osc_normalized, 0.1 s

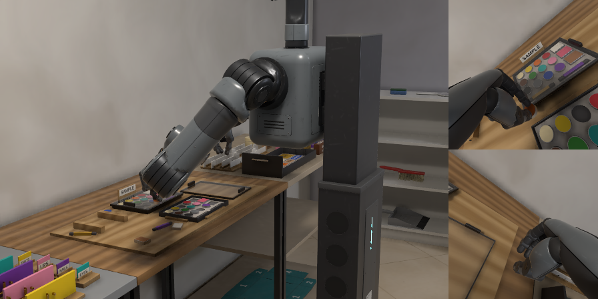R 511 -386 131, 1 -1 -100, 100 -9 1, 16, tips 17 30 124, 25 63 124, 6 63 124, -13 40 67. L 503 42 69, 1 0 -100, -100 -4 -1, 0, tips 16 -35 124, 24 -57 126, 6 -45 64, -13 -42 56. Base. Camera -609 1496 611, 50 -84 -21, -86 -51 -1

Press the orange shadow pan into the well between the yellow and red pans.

[0.000, 0.000, 0.000, 0.000, 0.000, 0.000, 0.66, 0.000, 0.000, 0.000, 0.000, 0.000, 0.000, 0.000, 0.000, 0.000, 0.000, 0.000, 0.000, -0.059, -0.122, -0.003, 0.000, 0.000, 0.000, 1.00, 0.000, 0.000, 0.000, 0.000, 0.000, 0.000, 0.000, 0.000, 0.000, 0.000, 0.000, 0.000, 0.000, 0.000, 0.000]
